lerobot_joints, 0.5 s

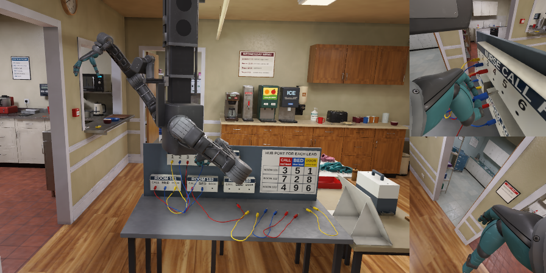R joints 152 44 -101 81 -73 99 -143, 470 -253 809, 0 0 -100, 100 0 0, 96, tips 15 -12 123, 21 106 124, 4 106 125, -13 107 122. L joints -50 31 -104 124 -88 -66 88, -185 -94 259, -18 -47 -87, -93 36 0, 3, tips 18 -34 106, 18 -59 107, 7 -45 63, -10 -44 56. Torso joints 482. Base. Camera 468 1631 812, -35 -92 -19, -93 35 3
{"right_j1.pos": 151.6, "right_j2.pos": 43.7, "right_j3.pos": -101.3, "right_j4.pos": 80.8, "right_j5.pos": -73.5, "right_j6.pos": 98.6, "right_j7.pos": -143.4, "right_grip.pos": 100, "right_thumb_x.pos": 14.9, "right_thumb_y.pos": -12.0, "right_thumb_z.pos": 123.1, "right_index_x.pos": 21.1, "right_index_y.pos": 105.7, "right_index_z.pos": 124.2, "right_middle_x.pos": 3.9, "right_middle_y.pos": 106.3, "right_middle_z.pos": 125.3, "right_ring_x.pos": -12.5, "right_ring_y.pos": 106.7, "right_ring_z.pos": 121.6, "left_j1.pos": -49.6, "left_j2.pos": 31.4, "left_j3.pos": -103.7, "left_j4.pos": 123.9, "left_j5.pos": -87.5, "left_j6.pos": -65.6, "left_j7.pos": 87.8, "left_grip.pos": 3, "left_thumb_x.pos": 17.7, "left_thumb_y.pos": -34.3, "left_thumb_z.pos": 106.1, "left_index_x.pos": 18.4, "left_index_y.pos": -59.0, "left_index_z.pos": 107.0, "left_middle_x.pos": 6.6, "left_middle_y.pos": -44.9, "left_middle_z.pos": 62.8, "left_ring_x.pos": -10.1, "left_ring_y.pos": -43.8, "left_ring_z.pos": 55.5, "t1.pos": 482.0, "forward.pos": 0.0, "left.pos": 0.0, "turn_left.pos": 0.0}

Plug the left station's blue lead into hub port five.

{"right_j1.pos": 151.6, "right_j2.pos": 43.7, "right_j3.pos": -101.3, "right_j4.pos": 80.8, "right_j5.pos": -73.5, "right_j6.pos": 98.6, "right_j7.pos": -143.4, "right_grip.pos": 100, "right_thumb_x.pos": 14.9, "right_thumb_y.pos": -12.0, "right_thumb_z.pos": 123.1, "right_index_x.pos": 21.1, "right_index_y.pos": 105.6, "right_index_z.pos": 124.2, "right_middle_x.pos": 3.9, "right_middle_y.pos": 106.3, "right_middle_z.pos": 125.3, "right_ring_x.pos": -12.6, "right_ring_y.pos": 106.7, "right_ring_z.pos": 121.6, "left_j1.pos": -49.3, "left_j2.pos": 30.2, "left_j3.pos": -103.1, "left_j4.pos": 122.2, "left_j5.pos": -86.4, "left_j6.pos": -64.7, "left_j7.pos": 87.6, "left_grip.pos": 0, "left_thumb_x.pos": 18.7, "left_thumb_y.pos": -43.3, "left_thumb_z.pos": 102.0, "left_index_x.pos": 20.3, "left_index_y.pos": -50.0, "left_index_z.pos": 101.1, "left_middle_x.pos": 6.6, "left_middle_y.pos": -44.9, "left_middle_z.pos": 62.9, "left_ring_x.pos": -10.1, "left_ring_y.pos": -43.8, "left_ring_z.pos": 55.6, "t1.pos": 482.0, "forward.pos": 0.0, "left.pos": 0.1, "turn_left.pos": 0.0}
